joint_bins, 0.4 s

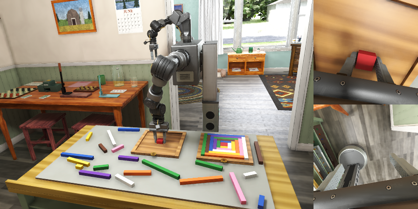R joints -24 139 38 123 -65 37 158, 414 -350 398, 0 0 -100, 0 -100 0, 110. L joints 17 100 -79 131 -31 -26 17, 152 512 32, 0 0 -100, 100 0 0, 44. Torso joints 742. Base. Camera -207 1640 711, 29 -89 -35, -96 -28 -8

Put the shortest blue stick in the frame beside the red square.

128 128 128 128 128 128 128 255 130 143 135 139 120 135 138 102 128 128 128 128
